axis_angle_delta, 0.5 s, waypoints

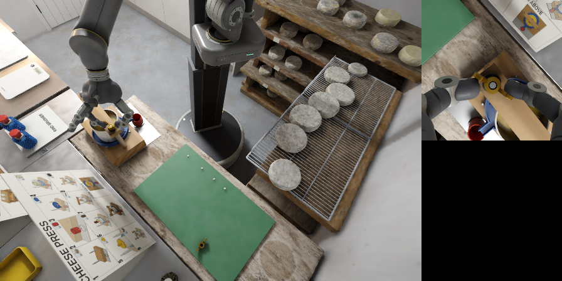R 349 -516 220, 39 -16 -91, -27 -96 6, 28, tips 0 -26 157, 30 117 163, 0 25 161, -30 114 165. Base. Camera 827 -331 856, -44 19 -88, 31 95 5

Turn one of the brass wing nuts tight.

position: 0.1 -0.2 1.8; rotation: 0.00 -0.04 1.00 6.6; gripper: 1.7; thumb: 0.0 0.4 -0.1; index: 0.0 -1.1 0.7; middle: 0.0 -0.7 -0.3; ring: 0.0 -1.1 0.7
base: 0.0 0.0 0.0
